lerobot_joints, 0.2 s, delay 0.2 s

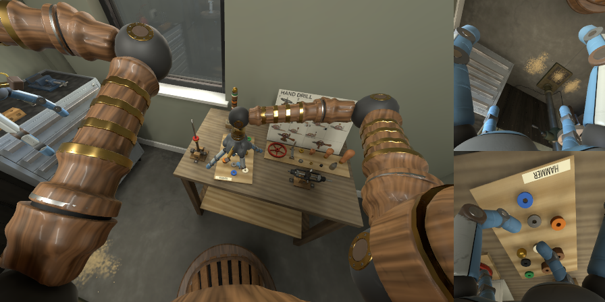R joints 39 85 -105 115 78 -79 63, 584 -105 75, 1 0 -100, 97 26 1, 43, tips 0 -31 163, 146 0 157, 0 31 163, -141 0 162. L joints -21 103 70 116 -108 -101 -44, 489 532 427, 5 1 -100, -56 -83 -4, 195, tips 0 110 179, 110 0 179, 0 -110 179, -110 0 179. Torso joints 303. Camera 113 -8 760, 61 -6 -79, -10 -99 0
{"right_j1.pos": 39.0, "right_j2.pos": 84.9, "right_j3.pos": -105.0, "right_j4.pos": 114.8, "right_j5.pos": 78.3, "right_j6.pos": -78.5, "right_j7.pos": 62.9, "right_grip.pos": 22, "right_thumb_x.pos": 0.0, "right_thumb_y.pos": -31.1, "right_thumb_z.pos": 162.8, "right_index_x.pos": 146.3, "right_index_y.pos": 0.0, "right_index_z.pos": 157.2, "right_middle_x.pos": 0.0, "right_middle_y.pos": 31.0, "right_middle_z.pos": 163.2, "right_ring_x.pos": -141.1, "right_ring_y.pos": -0.2, "right_ring_z.pos": 161.9, "left_j1.pos": -20.5, "left_j2.pos": 103.4, "left_j3.pos": 70.4, "left_j4.pos": 116.0, "left_j5.pos": -107.5, "left_j6.pos": -101.0, "left_j7.pos": -43.6, "left_grip.pos": 100, "left_thumb_x.pos": 0.0, "left_thumb_y.pos": 109.8, "left_thumb_z.pos": 178.8, "left_index_x.pos": 109.9, "left_index_y.pos": 0.0, "left_index_z.pos": 178.8, "left_middle_x.pos": 0.0, "left_middle_y.pos": -109.9, "left_middle_z.pos": 178.8, "left_ring_x.pos": -109.9, "left_ring_y.pos": 0.0, "left_ring_z.pos": 178.8, "t1.pos": 302.5}

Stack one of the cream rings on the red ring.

{"right_j1.pos": 46.0, "right_j2.pos": 83.3, "right_j3.pos": -109.5, "right_j4.pos": 119.7, "right_j5.pos": 73.7, "right_j6.pos": -76.9, "right_j7.pos": 62.1, "right_grip.pos": 22, "right_thumb_x.pos": 0.0, "right_thumb_y.pos": -31.4, "right_thumb_z.pos": 162.8, "right_index_x.pos": 146.2, "right_index_y.pos": 0.0, "right_index_z.pos": 157.2, "right_middle_x.pos": 0.0, "right_middle_y.pos": 31.3, "right_middle_z.pos": 163.2, "right_ring_x.pos": -143.5, "right_ring_y.pos": -0.2, "right_ring_z.pos": 159.4, "left_j1.pos": -20.5, "left_j2.pos": 103.4, "left_j3.pos": 70.4, "left_j4.pos": 116.0, "left_j5.pos": -107.5, "left_j6.pos": -101.0, "left_j7.pos": -43.5, "left_grip.pos": 100, "left_thumb_x.pos": 0.0, "left_thumb_y.pos": 109.8, "left_thumb_z.pos": 178.8, "left_index_x.pos": 109.9, "left_index_y.pos": 0.0, "left_index_z.pos": 178.8, "left_middle_x.pos": 0.0, "left_middle_y.pos": -109.9, "left_middle_z.pos": 178.8, "left_ring_x.pos": -109.9, "left_ring_y.pos": 0.0, "left_ring_z.pos": 178.8, "t1.pos": 303.0}
